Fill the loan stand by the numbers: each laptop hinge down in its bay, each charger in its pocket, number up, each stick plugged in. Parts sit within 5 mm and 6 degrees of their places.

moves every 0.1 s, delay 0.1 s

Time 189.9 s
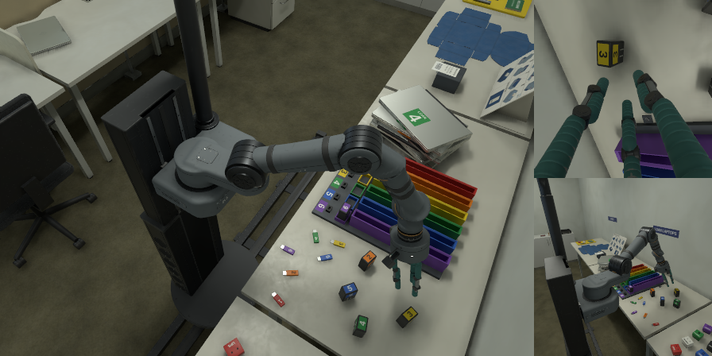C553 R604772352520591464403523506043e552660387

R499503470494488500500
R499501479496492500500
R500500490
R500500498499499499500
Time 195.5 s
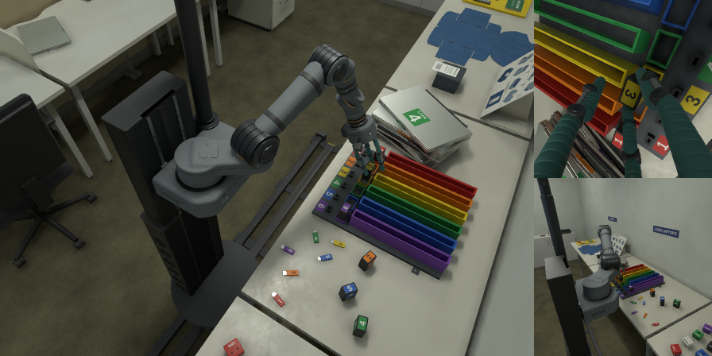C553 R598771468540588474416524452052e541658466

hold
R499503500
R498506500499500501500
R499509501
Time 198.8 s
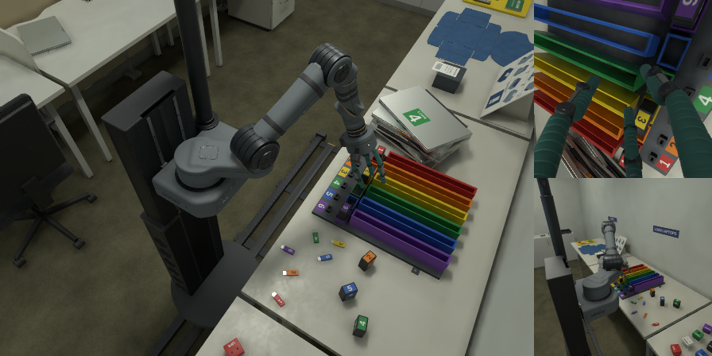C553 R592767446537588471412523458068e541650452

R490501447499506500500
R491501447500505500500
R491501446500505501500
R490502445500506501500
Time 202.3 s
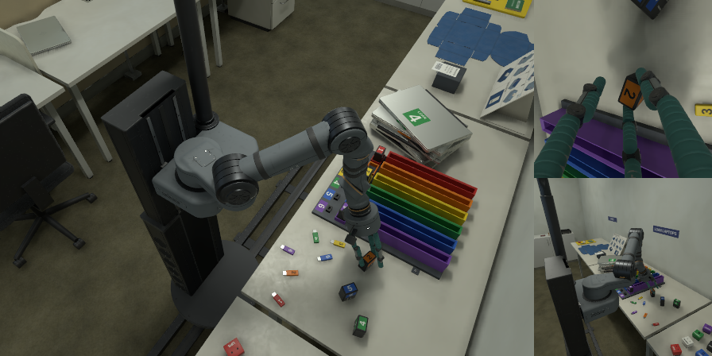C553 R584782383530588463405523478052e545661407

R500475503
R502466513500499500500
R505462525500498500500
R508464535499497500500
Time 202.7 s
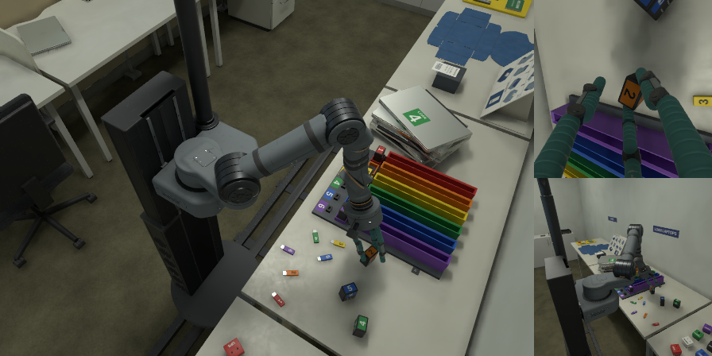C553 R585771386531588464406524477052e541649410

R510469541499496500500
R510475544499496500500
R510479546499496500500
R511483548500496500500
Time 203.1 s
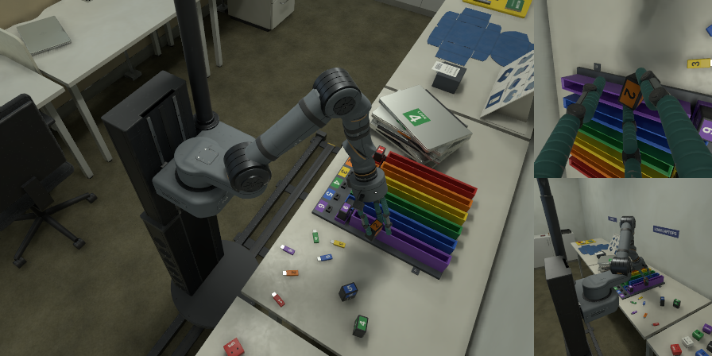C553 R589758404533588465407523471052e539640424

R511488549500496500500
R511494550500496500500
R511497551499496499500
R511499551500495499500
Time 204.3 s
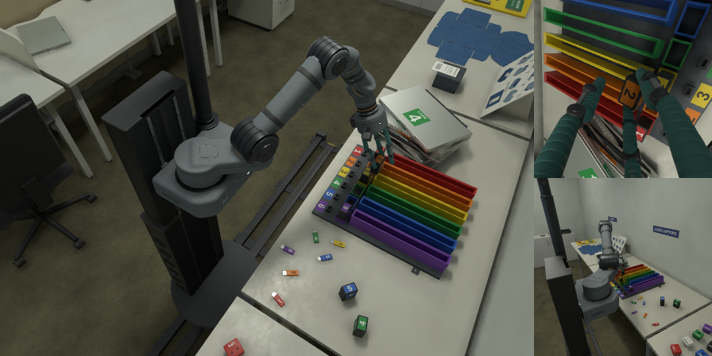C553 R603758470539587471414523455052e541654467

R507529533
R505529518501498499500
R502525506
R501514500
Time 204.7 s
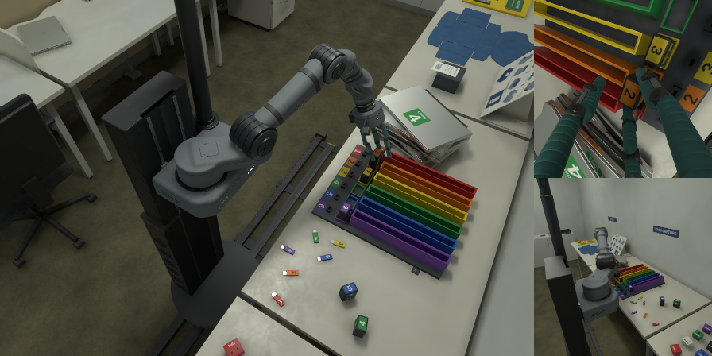C553 R606769482540587472416523452052e543666475

hold
hold
R498500500
R497502500499500501500
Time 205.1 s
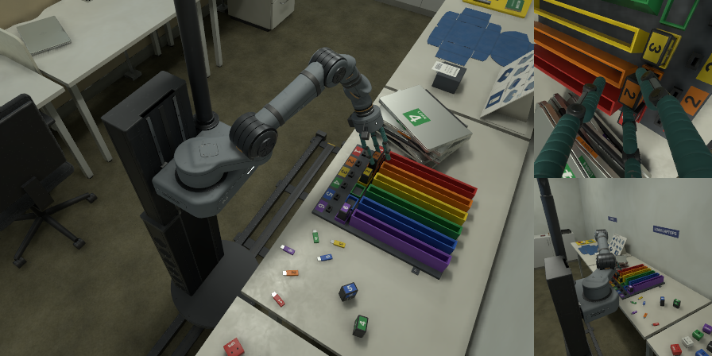C553 R606772482540587473416524452052e543666475

R498507500
R499512500
R500514499
R500514499
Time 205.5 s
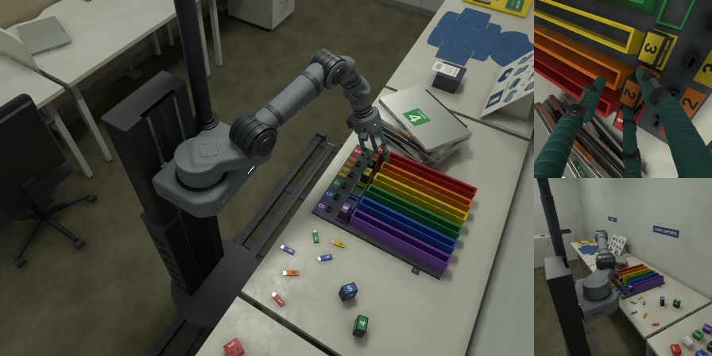C553 R606776482540587472416523451052e544670476

R500510499
hold
hold
hold
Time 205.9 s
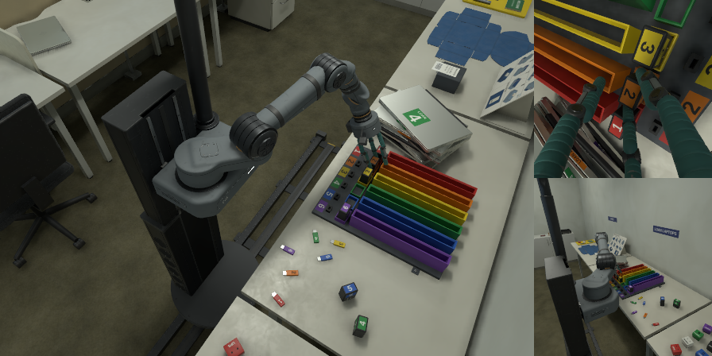C553 R606779482540588473416523451052e544672476

hold
R499500499500500500510
R499500499500500500509
hold
hold
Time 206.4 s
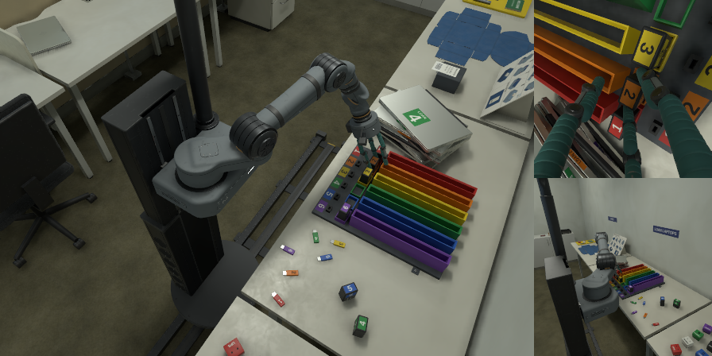C553 R606779482540588473416523451061e544671476

R500500501
hold
hold
hold
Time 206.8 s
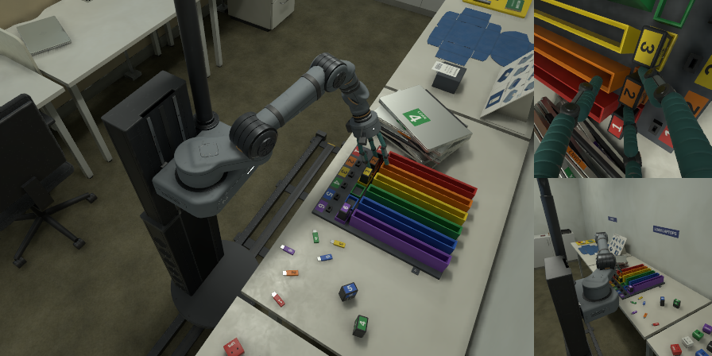C553 R605779482540588473416523451061e544672476

R499487500
R497475498500501501500
R493473487501502502500
R490480474502504503500
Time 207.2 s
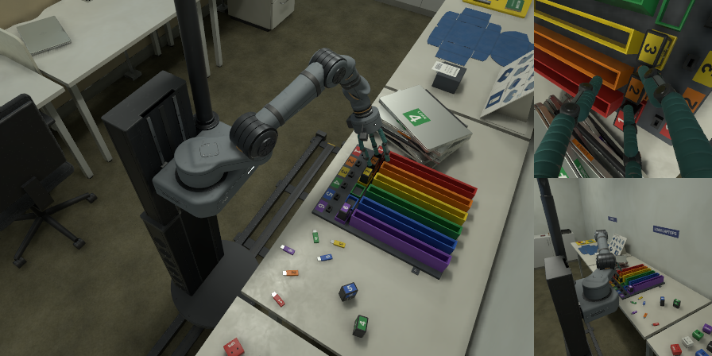C553 R604771480538588473415522452061e543664474

R490490460503507504500
R488498451503508506500
R487502447504508506500
R487503447504509506500
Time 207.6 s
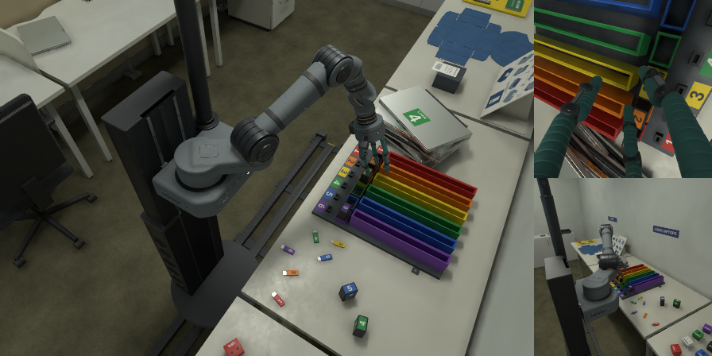C553 R599768461530592474409519463061e545655459

R487503447504509506500
R487502447504509506500
R487502446504509506500
R487502447504509506500
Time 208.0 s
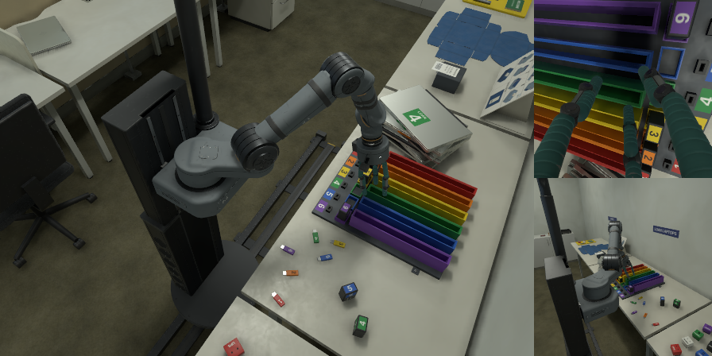C553 R592769434517596477403512478061e548650442

R487502448504509506500
R486502447504509507500
R487502447504509506500
R487502447504509506500
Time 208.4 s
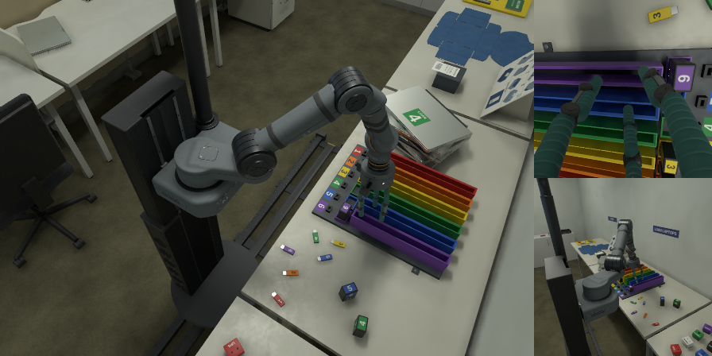C553 R587770414507598481401505491061e550648424

R487502448505509506500
R487502448505509506500
R487502448504508506500
R487502448504508506500
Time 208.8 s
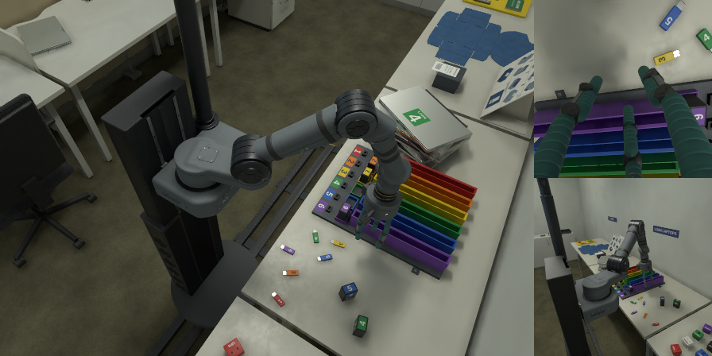C553 R581771389494599489400495505061e550650404

R488502448504509506500
R488501447504509506500
R487502447504509505500
R487502448504508505500
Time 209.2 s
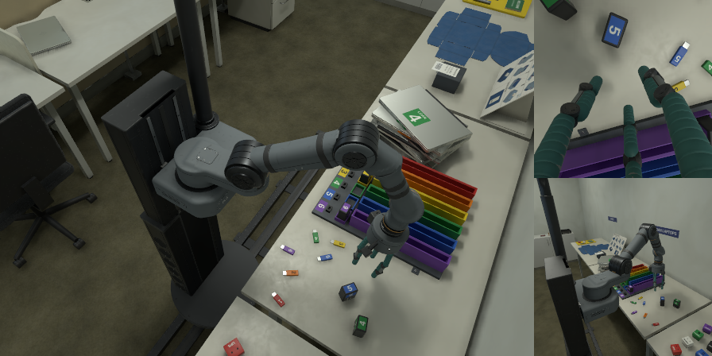C553 R576772369486599496402487517061e548655384

R487502448503508505500
R487502448503509506500
R488502448504508506500
R488502450504508505500
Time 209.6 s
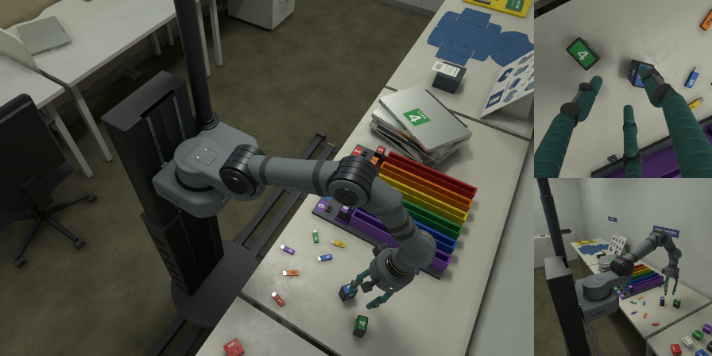C553 R570772346477597505407477528061e545666366

R491501461502506503500
R494500473501504502500
R498500488500502501500
hold
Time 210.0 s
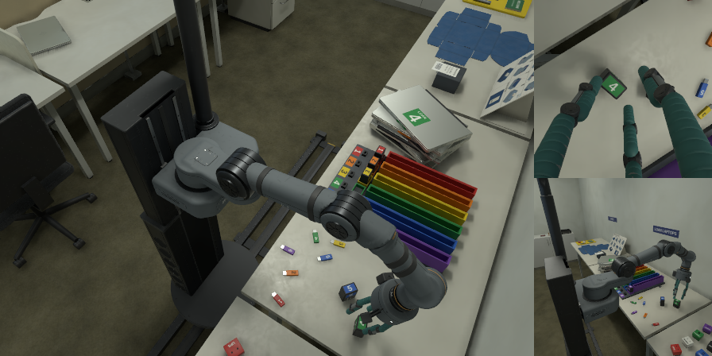C553 R567773333474596510410472533061e543676357

hold
R501500500
hold
hold
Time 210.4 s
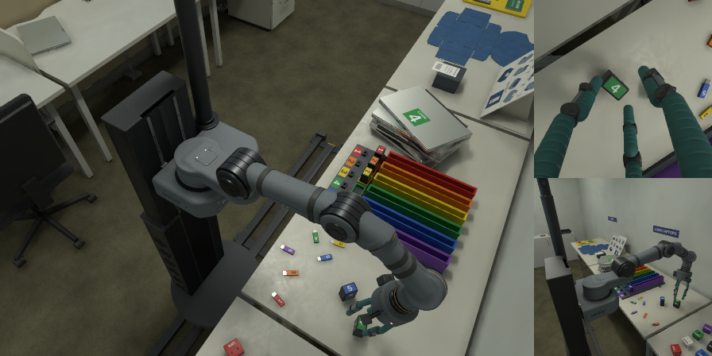C553 R567773333474596509410472533061e543676358

R499510501500499500505
R498520501500497500500
R497524502
R498520501
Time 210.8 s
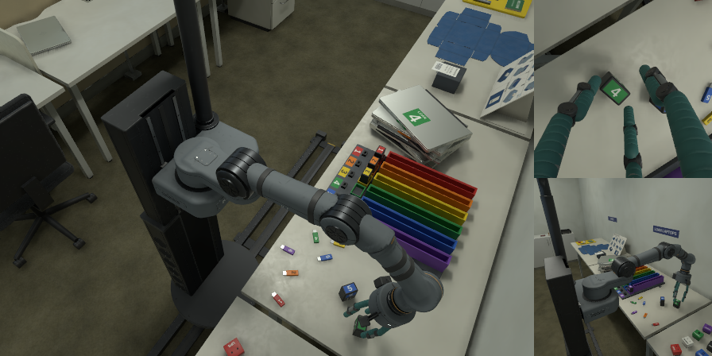C553 R566781334473596509409472531066e544680358

R498512501
R499504500
hold
hold
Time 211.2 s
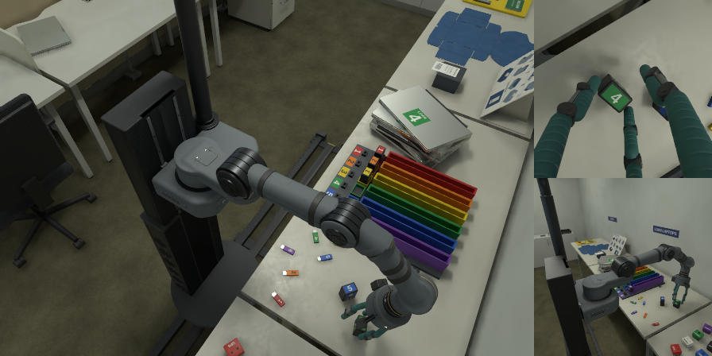C553 R566783334474596508409472531066e544682357

R500500500500500500460
R500500500500500500460
R500500500500500500460
R500500500500500500460
R500500500500500500460
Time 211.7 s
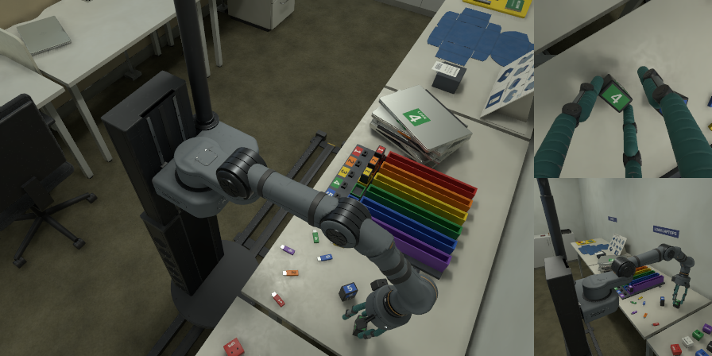C553 R566783334474596508409472531054e544682357

R500500500500500500460
R500500500500500500460
R500500500500500500460
hold
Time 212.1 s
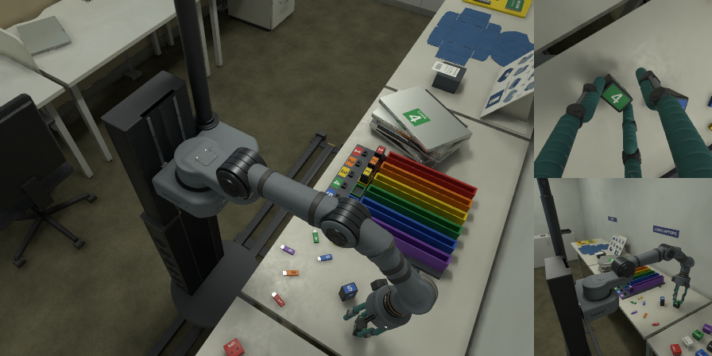C553 R566783334474596508409473531052e544682357

hold
hold
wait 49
R500486501
R500472505
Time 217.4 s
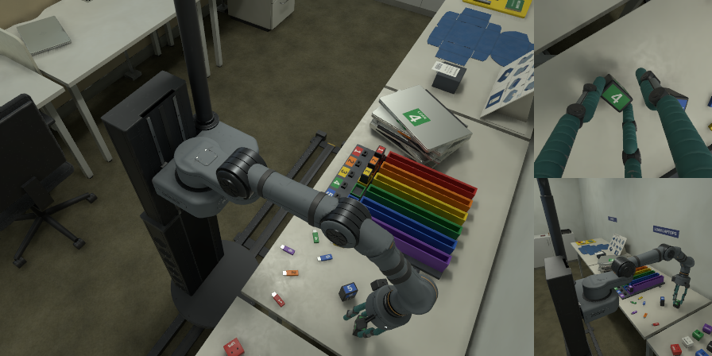C553 R566779334474596508409473531052e543680358

R502464518500501500500
R504463533501502500500
R506466543501502501500
R506471548500503501500
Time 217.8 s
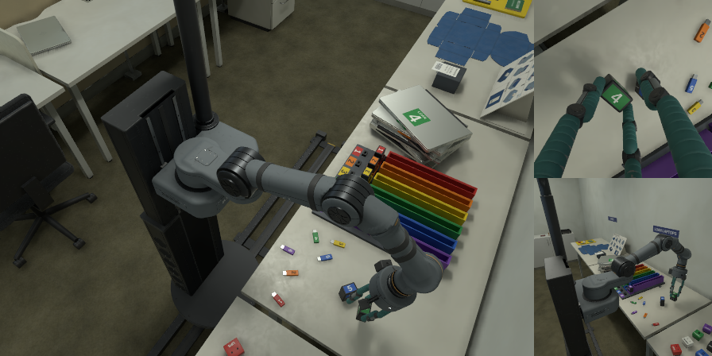C553 R567765346475596509409473533052e543663365

R507475551500504501500
R507478553501503501500
R507483554501503501500
R508488555500503500500
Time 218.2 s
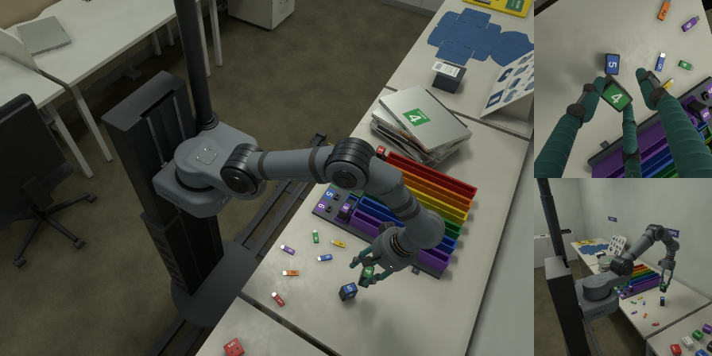C553 R571756369475596510411473537052e544652380

R508493555500503500500
R507497556501504500500
R507499555501504500500
R508500555501503500500
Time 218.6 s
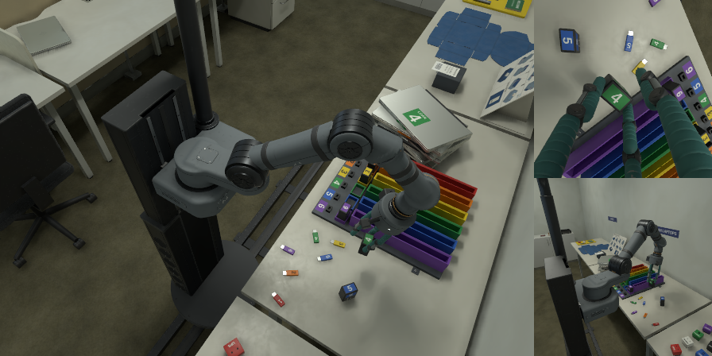C553 R574754396475596511414473543052e546647395

R508500555500503500500
R508500556500503500500
R507500556501503500500
R507502556501503500500e506501537
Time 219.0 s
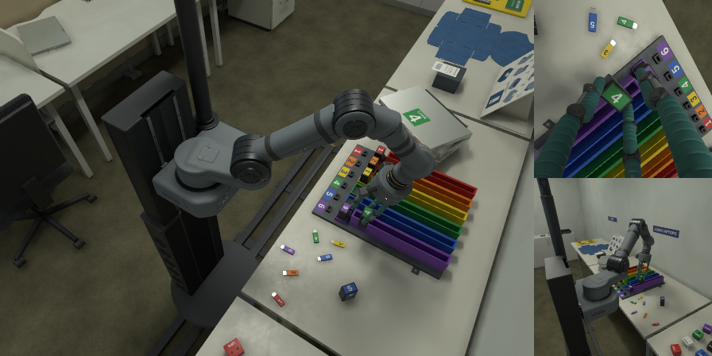C553 R577755417476596512416473546052e549647410

R508504555500503499500
R508506555500503499500
R508508555500503500500
R507510552501503500500
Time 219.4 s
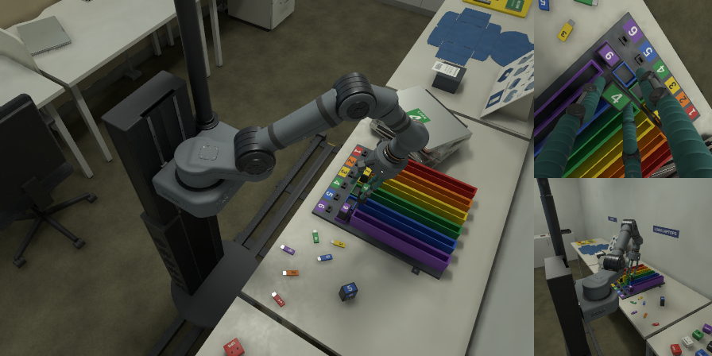C553 R581757441476596513418473550052e552650426

R507519549501503499500
R506527540500503499500
R504530524
R502527509
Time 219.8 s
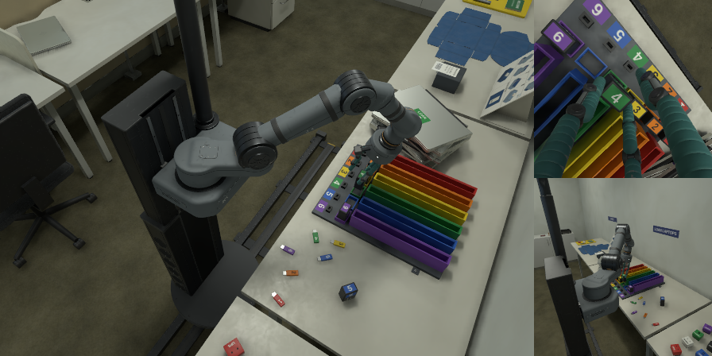C553 R583768459476596513420473553052e556659438

R501516500
hold
hold
hold
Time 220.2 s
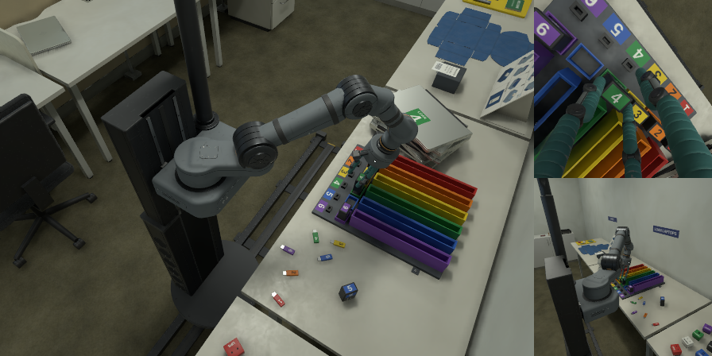C553 R583772459477596514420473553052e557662438

hold
hold
hold
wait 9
R500504500501500500500
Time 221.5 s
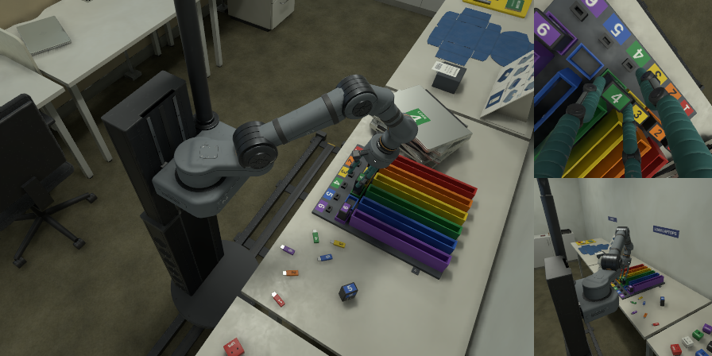C553 R583772459477596514420473553052e557662438

R501509499
R501516499
R501519500
R501513500
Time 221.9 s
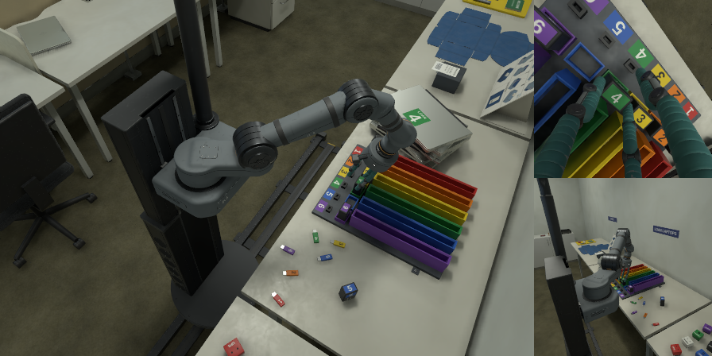C553 R583778459477596515420472553052e559666438

hold
R500500500
hold
hold
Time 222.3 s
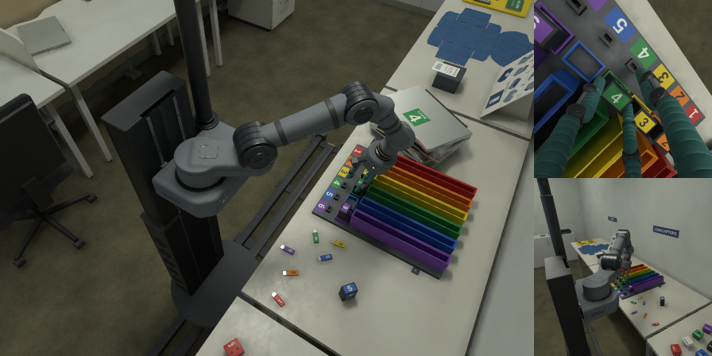C553 R583779459477596515420473553052e559667438

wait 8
R500500500500500500510
R500500500500500500508
hold
hold
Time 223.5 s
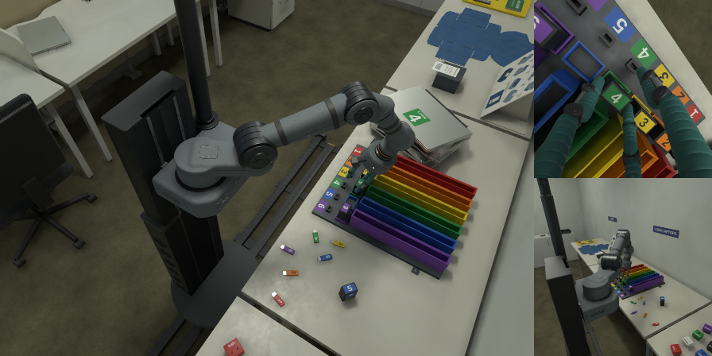C553 R583779459477596515420473553060e559667438

hold
hold
R501487499
R501475495500501500500
R497473483499504500500
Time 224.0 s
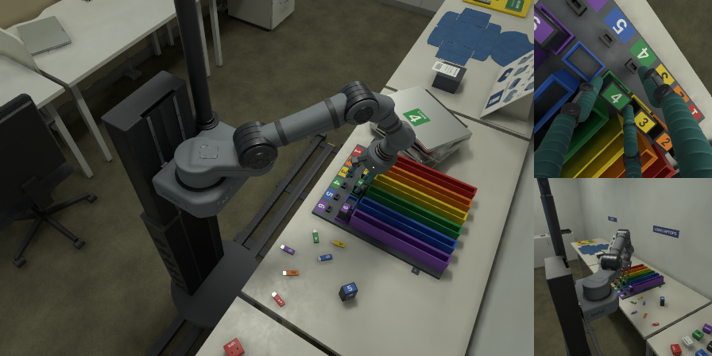C553 R584774458478596515420473553060e558663437

R494480470498506499500
R491491457498509499500
R489500449498511499500
R488504445497512498500
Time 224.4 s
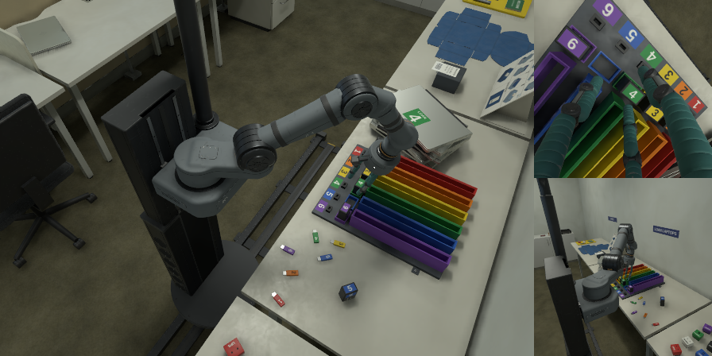C553 R581769444481597515426476562060e554654425

R487503446497511498500
R487503447497511499500
R487504446497512499500
R488504445497512498500
